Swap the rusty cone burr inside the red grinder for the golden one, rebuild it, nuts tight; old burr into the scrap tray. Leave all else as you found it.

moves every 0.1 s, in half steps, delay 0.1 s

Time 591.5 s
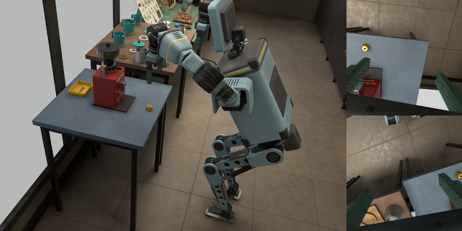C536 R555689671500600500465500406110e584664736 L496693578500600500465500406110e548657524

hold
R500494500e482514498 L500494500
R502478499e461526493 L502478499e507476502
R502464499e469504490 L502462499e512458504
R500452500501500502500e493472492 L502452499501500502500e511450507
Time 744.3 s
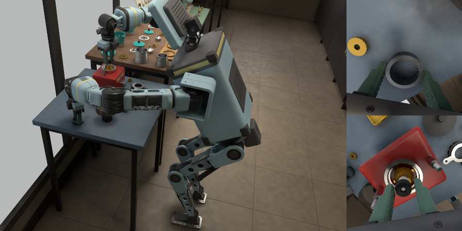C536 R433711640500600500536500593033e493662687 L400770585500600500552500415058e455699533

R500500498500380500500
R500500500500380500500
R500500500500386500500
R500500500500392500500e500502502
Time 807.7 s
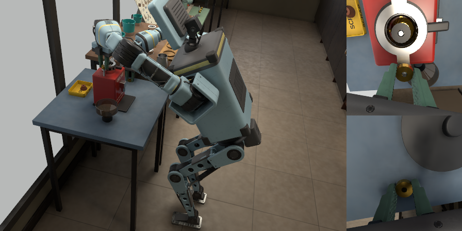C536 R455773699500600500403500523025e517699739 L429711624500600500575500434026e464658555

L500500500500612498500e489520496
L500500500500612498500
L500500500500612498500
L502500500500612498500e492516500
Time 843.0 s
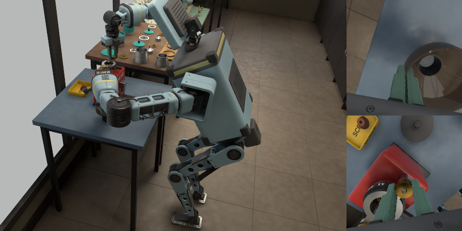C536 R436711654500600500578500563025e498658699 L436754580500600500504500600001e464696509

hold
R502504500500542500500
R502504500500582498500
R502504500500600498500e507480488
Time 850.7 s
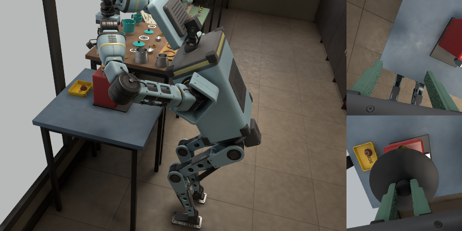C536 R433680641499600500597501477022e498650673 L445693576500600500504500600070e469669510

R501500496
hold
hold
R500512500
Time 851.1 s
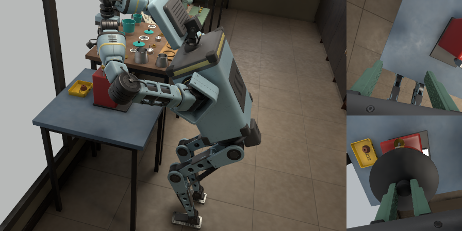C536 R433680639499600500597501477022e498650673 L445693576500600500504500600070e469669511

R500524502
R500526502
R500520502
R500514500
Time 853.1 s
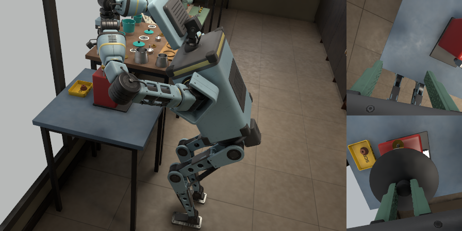C536 R433686640500600500597500476022e498651676 L445693576500600500504500600070e469669510

R500508500
hold
hold
R500496500
R500484500
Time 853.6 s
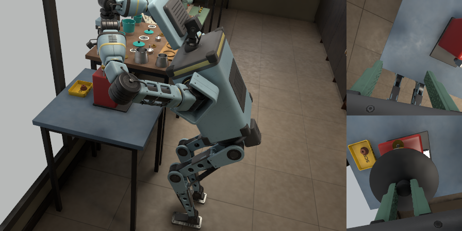C536 R433686640500600500597500476022e498651676 L445693576500600500504500600070e469669510

R498472500
R500472498
R500482498
R500494500
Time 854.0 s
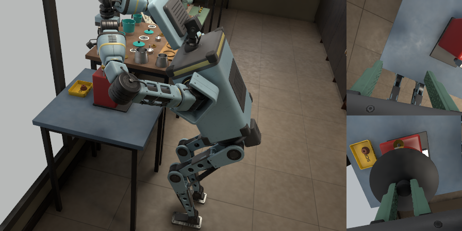C536 R433681639500600500597500476022e498651672 L445693576500600500504500600070e469669510

hold
hold
R500512498
R500524498
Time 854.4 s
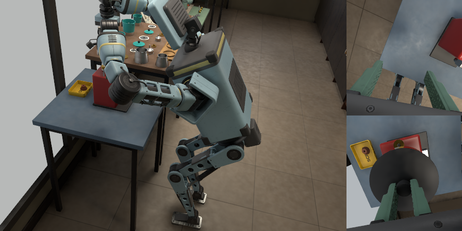C536 R433682639500600500597500476022e498651673 L445693576500600500504500600070e469669511

R500524500
R500518500498500500500
R500514500
R500512500
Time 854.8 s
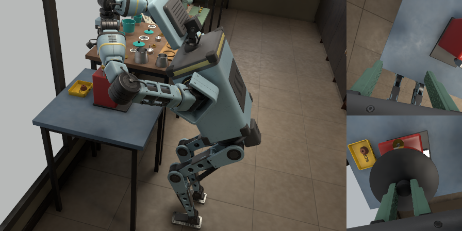C536 R433686639500600500597500476022e498651676 L445693576500600500504500600070e469669510

hold
hold
R500496500
R500484500
R500474500
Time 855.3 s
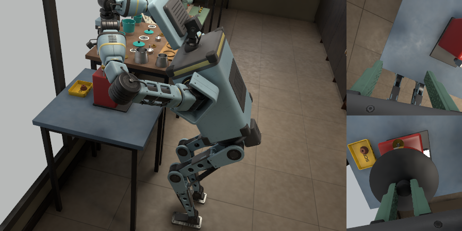C536 R433685640500600500597500476022e498651675 L445693576500600500504500600070e469669510

R500474498
R500482500
hold
hold
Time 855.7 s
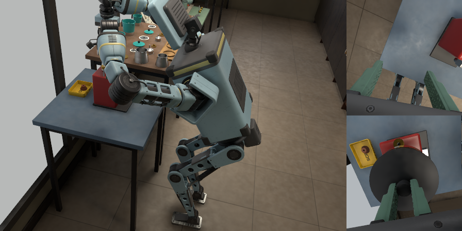C536 R433681639500600500597500476022e498651672 L445693576500600500504500600070e469669510

hold
R500512498
R500522498502498500500
R500524502e504496509
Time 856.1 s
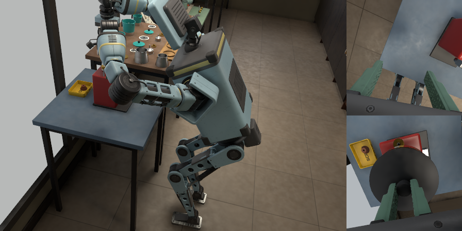C536 R433683639500600500597500477022e497651673 L445693576500600500504500600070e469669510

R500520502e505494511
R502514500e503500512
R500510500
R500508500
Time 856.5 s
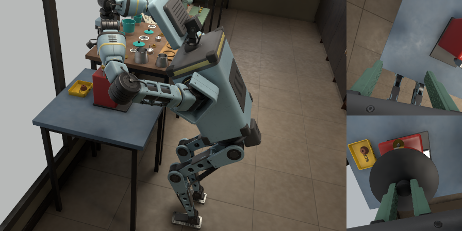C536 R433686639500600500597500477022e498651675 L445693576500600500504500600070e469669510

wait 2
R500496500
R500484500
R500474500
R500472498
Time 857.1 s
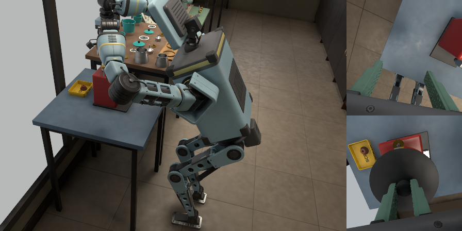C536 R433684639500600500597500477022e498651673 L445693576500600500504500600070e469669511

hold
R500494500
hold
hold
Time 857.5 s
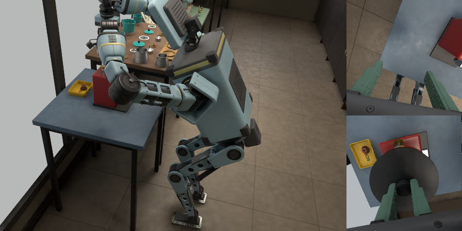C536 R433681639500600500597500477022e498651671 L445693576500600500504500600070e469669510

R500512500500502500500
R500524500499502502500
R500524500
R502518500
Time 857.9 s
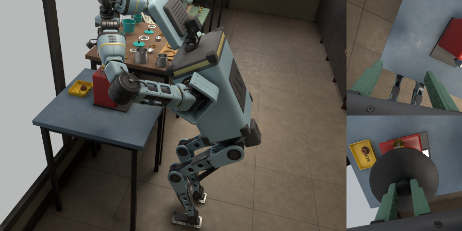C536 R433684639499600500597501476022e498650675 L445693576500600500504500600070e469669510

R502514500
R500510500
R500508500
hold
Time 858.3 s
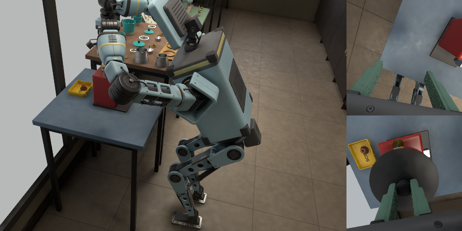C536 R433686639499600500597501476022e498650676 L445693576500600500504500600070e469669510

hold
R500498500
R500486500
R498474500
R500472500
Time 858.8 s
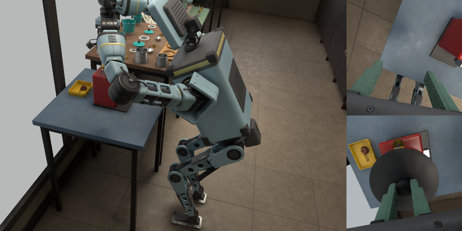C536 R433683640499600500597501476022e498650674 L445693576500600500504500600070e469669510

R500482498
hold
hold
hold
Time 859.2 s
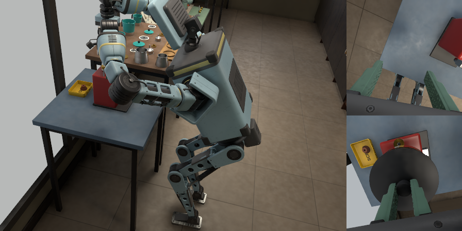C536 R433681639499600500597501476022e498650673 L445693576500600500504500600070e469669510

R500510502500500498500
R500518502
R500520502
R500518502
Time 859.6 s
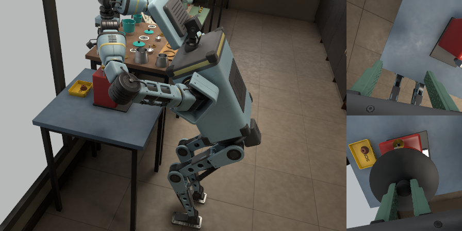C536 R433684640500600500597500476022e498651675 L445693576500600500504500600070e469669510

R500514500
R500510500
R500506500
hold
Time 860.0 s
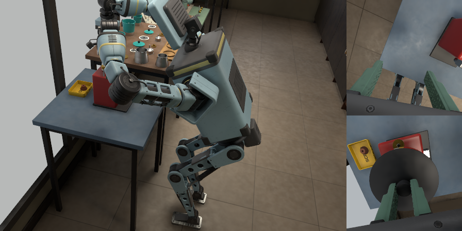C536 R433686640500600500597500476022e498651676 L445693576500600500504500600070e469669510

hold
R500504500501500498516
hold
hold
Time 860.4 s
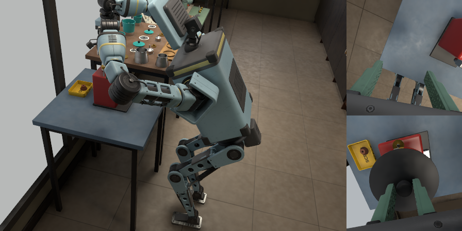C536 R433686640501600500597500476038e498651675 L445693576500600500504500600070e469669510

hold
R500488500
R500470500
R500456500
